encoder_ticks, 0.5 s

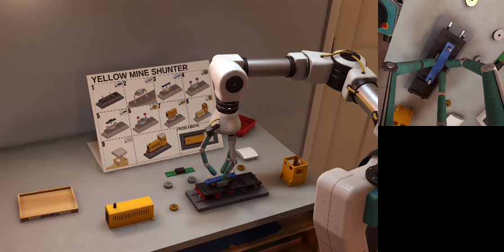R joints 107 24 -92 96 -80 91 -100, 495 19 83, -1 0 -100, 99 -14 -1, 21, tips 0 -19 200, 13 10 199, -12 10 198. Torso joints 263. Camera -419 768 878, 72 -50 -48, -54 -84 5
3264,2317,999,3137,1133,3085,911,21,0,-19,200,13,10,199,-12,10,198,263

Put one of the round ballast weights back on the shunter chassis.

3270,2197,1006,2929,1139,3109,826,36,0,-25,200,20,13,200,-20,13,199,263
